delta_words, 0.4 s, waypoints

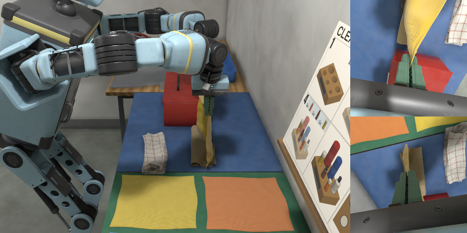R 107 531 992, 0 100 8, -100 1 -1, 2. L 111 540 1234, -1 100 -6, -100 0 3, 2. Base. Camera 769, 0 48 87, 100 0 0

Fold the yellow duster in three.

R left 32 down 19 near 1 tipaway 0 close 2 L left 32 down 17 tipaway 0 close 2 B500500500
